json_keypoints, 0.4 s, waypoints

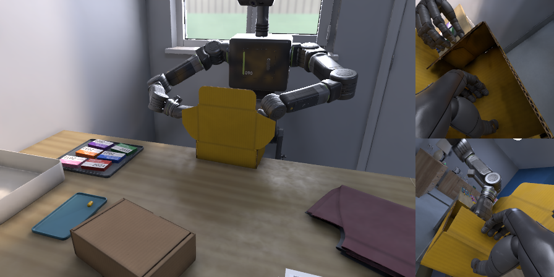R 489 -142 887, 10 59 -80, 14 79 60, 50, tips 15 14 124, 21 78 125, 4 80 125, -12 80 122, -28 82 109. L 505 12 818, 1 2 -100, -2 100 2, 48, tips 15 -15 125, 21 -76 125, 4 -81 125, -12 -78 122, -27 -80 109. Base. Camera 1518 174 1321, -88 -26 -40, -28 96 0
{"right": {"points": [476.7, -213.3, 983.0, 484.1, -170.1, 865.9, 494.0, -114.7, 908.0], "thumb": [15.2, 14.1, 124.0], "index": [20.7, 78.4, 124.9], "middle": [4.0, 80.3, 124.8], "ring": [-12.3, 80.0, 121.8], "little": [-27.7, 82.0, 109.1]}, "left": {"points": [503.2, 10.0, 937.8, 504.1, 46.1, 818.4, 505.6, -22.2, 817.3], "thumb": [15.1, -15.0, 125.1], "index": [21.0, -76.2, 125.2], "middle": [3.9, -80.5, 125.4], "ring": [-12.1, -77.9, 121.8], "little": [-27.0, -79.9, 109.1]}, "base": [0.0, 0.0, 0.000]}

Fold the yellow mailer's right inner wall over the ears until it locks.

{"right": {"points": [483.7, -168.2, 984.5, 485.4, -160.1, 859.6, 496.9, -94.5, 884.2], "thumb": [15.3, 14.0, 124.0], "index": [20.8, 80.7, 125.0], "middle": [4.0, 79.3, 124.8], "ring": [-12.4, 79.8, 121.8]}, "left": {"points": [503.3, 11.5, 921.6, 502.6, 52.7, 803.7, 504.3, -16.2, 799.9], "thumb": [15.1, -15.7, 124.4], "index": [21.0, -86.5, 126.0], "middle": [3.9, -72.6, 126.5], "ring": [-12.1, -78.0, 121.9]}}
